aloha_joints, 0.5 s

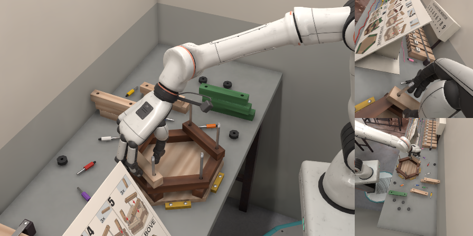R joints 1 9 107 26 49 -83, 626 95 115, 2 -1 -100, 71 70 1, 39, tips 21 35 177, 34 95 178, 10 95 178, -14 58 82, -32 59 74. Torso joints 404. Base. Camera 424 879 969, 11 -75 -65, -99 -15 0
[0.025, 0.153, 1.866, 0.452, 0.863, -1.455, 0.28, 0.021, 0.035, 0.177, 0.034, 0.095, 0.178, 0.010, 0.095, 0.178, -0.014, 0.058, 0.082, -0.032, 0.059, 0.074, 0.404, 0.000, 0.000, 0.000]

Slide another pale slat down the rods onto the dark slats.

[0.081, 0.021, 1.796, 0.134, 0.870, -0.862, 0.33, 0.021, 0.032, 0.177, 0.034, 0.099, 0.178, 0.009, 0.100, 0.178, -0.014, 0.057, 0.091, -0.030, 0.056, 0.084, 0.404, 0.000, 0.000, 0.000]
